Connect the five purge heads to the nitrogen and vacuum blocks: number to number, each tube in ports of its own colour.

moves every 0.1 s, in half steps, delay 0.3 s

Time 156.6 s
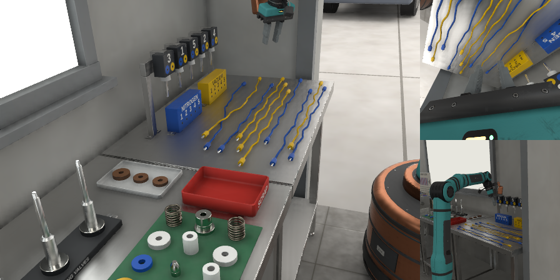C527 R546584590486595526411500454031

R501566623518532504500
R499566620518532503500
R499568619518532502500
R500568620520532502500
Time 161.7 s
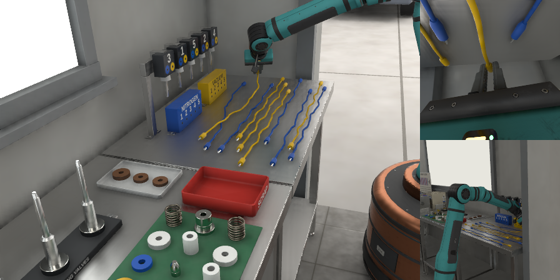C527 R542630663500576564400500500013

R478492451500452500500
R477494451500452500500
R476498450497454501500
R477498452497454501500
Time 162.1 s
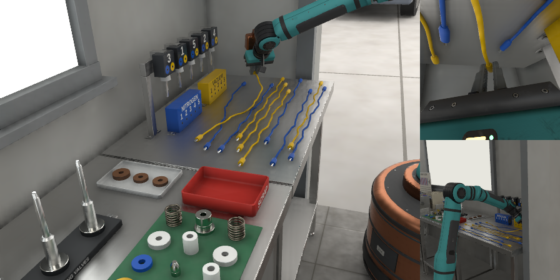C527 R537628655482576562404500472013

R477498451499454502500
R478500450500452500500
R477502448499452502500
R477504449499452502500
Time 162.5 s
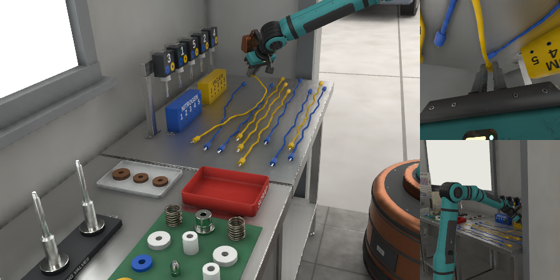C527 R533628646466577555415500447013

R478510450499454501500
R479514449500454500500
R476516449498454501500
R473518453498456501500
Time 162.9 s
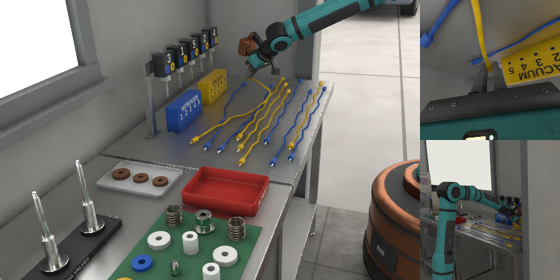C527 R529629637452576543434500425013

R459524471498464501500
R444526493500476500500
R444520508
R458510513
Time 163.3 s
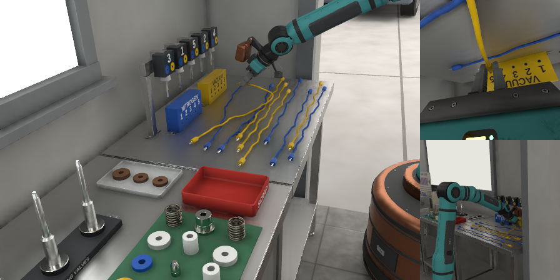C527 R524632629442577529456500410013

R480500508
hold
hold
hold
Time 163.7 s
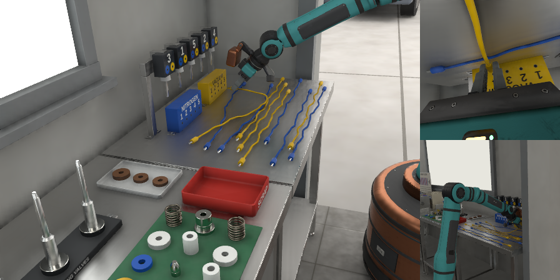C527 R515636630441577524463500407013

R493498503501500504500
R484498504503498507500
R477498507
R478498509
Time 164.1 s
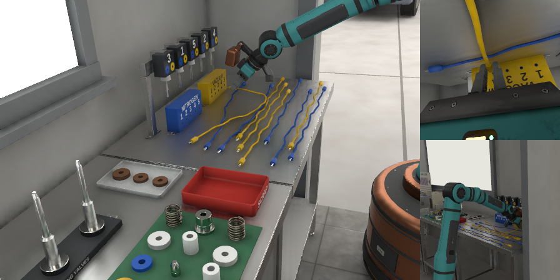C527 R515636630440576524463500407013

R480496510
R484498508
R491496506499502503500
hold
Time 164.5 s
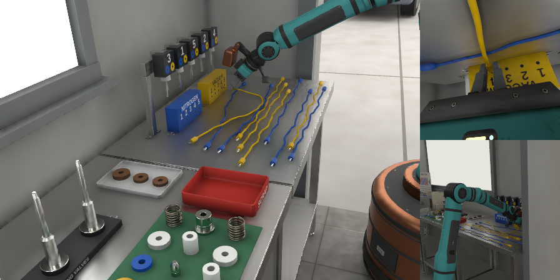C527 R511636631438574525463500407013

hold
hold
R488498507501500504500
R477498512505500507500
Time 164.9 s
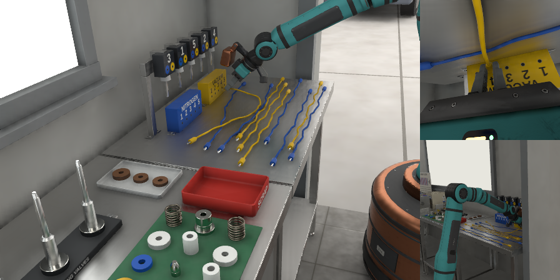C527 R509636632438574524463500407013

R469498514506500509500
R469498514
R467498515
R471498514
R490498506499500503500
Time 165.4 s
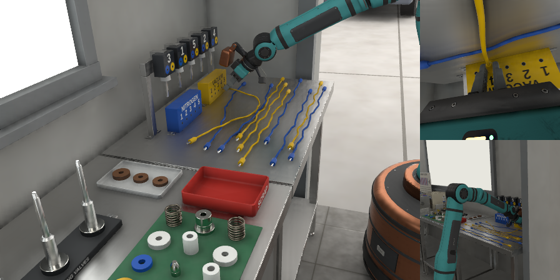C527 R508636632437573525463500407013

R501496502498500501500
R506496500500500500500
R508496499
hold
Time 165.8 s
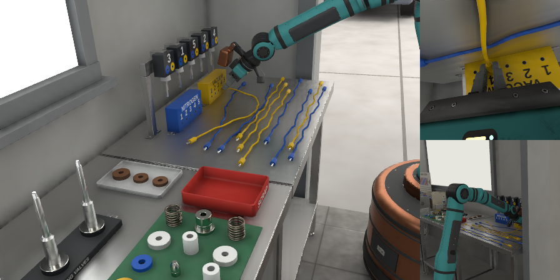C527 R506636633437574525463500407013

hold
R506496500500502500511
hold
hold
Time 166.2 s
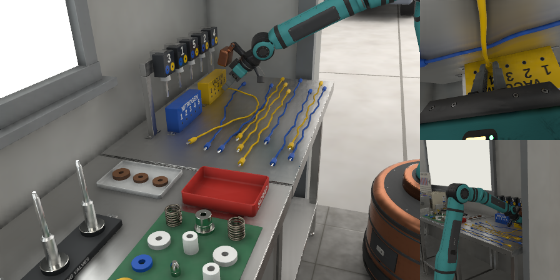C527 R506636633437574525463500407013

R504496500500500500500
R504496500
R512484497
R521468487500498500507
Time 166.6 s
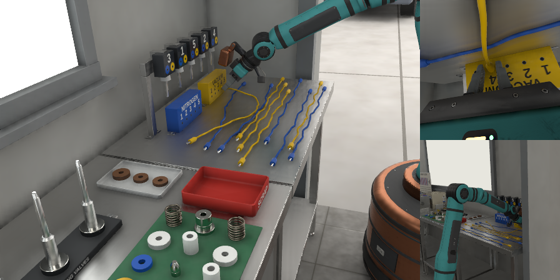C527 R507636633437574525463500407024

R528452463500490500500
R527446438500480500500
R512456414500470500500
R495472398499462498500
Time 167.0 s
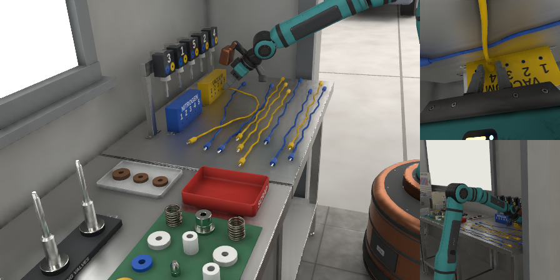C527 R508634632437574525463500407025

R480486389499456498500
R476490387498454499500
R477492386498452500500
R479494387498452500500
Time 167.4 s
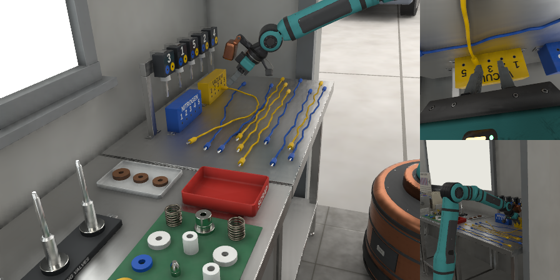C527 R511627619435574515477500403031

R479494386500454500500
R479496387500454500500
R481498387498454500500
R480500387498452498500
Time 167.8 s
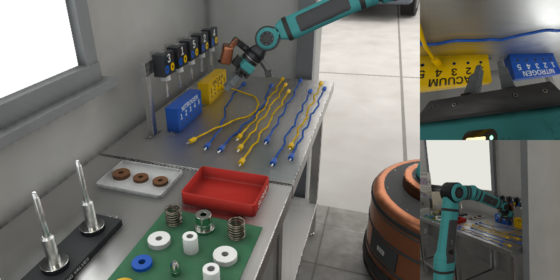C527 R507626602434575499501500400031

R481500388498452500500
R480498386500452500500
R483500387498454499500
R482500386498454499500
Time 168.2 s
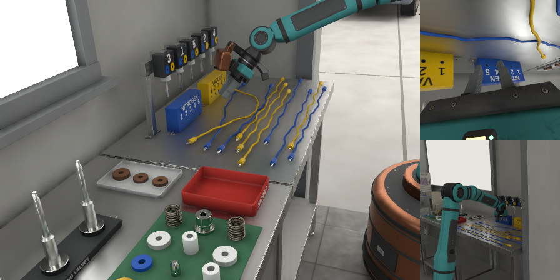C527 R503626580437575480531500405031

R484502389498454499500
R483504390500454500500
R483504388500454500500
R484506389501454499500
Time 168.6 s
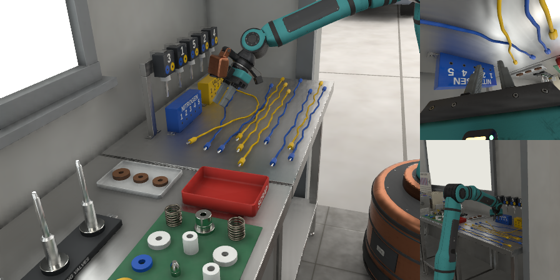C527 R500626563444576465553500415031

R484506390499454499500
R484508395499454498500
R488508407499458498500
R490506421500464500500
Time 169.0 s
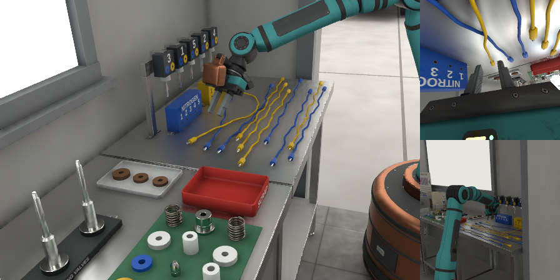C527 R496628542458576451576500435031

R495502441500474500500
R497500462500484500500
R499498478498492501500
hold
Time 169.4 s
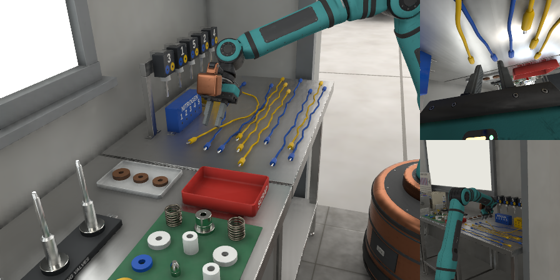C527 R494629525472577442590500456031

hold
hold
R498510490500496500496
R494526481500494500500
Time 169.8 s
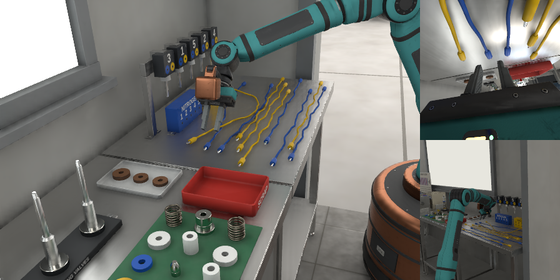C527 R493630519476576440593500463031

R492544475500494500500
R492552479500494500500
R497542486
R500530494
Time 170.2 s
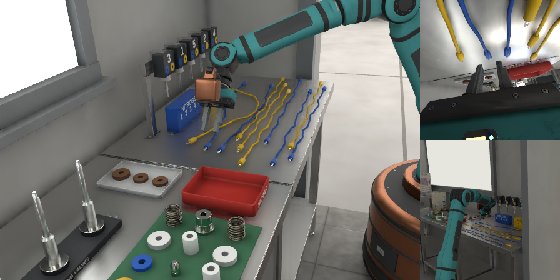C527 R492632518477576440594500465027

R502514499
hold
hold
hold
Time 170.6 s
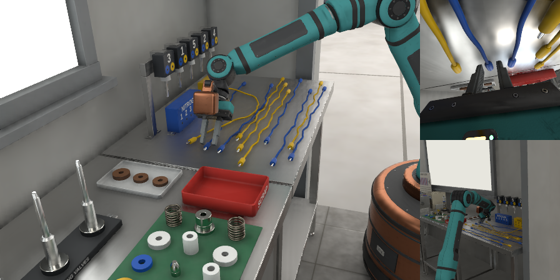C527 R491640515479576439594500467027

R503498501500500500473
hold
hold
hold
hold
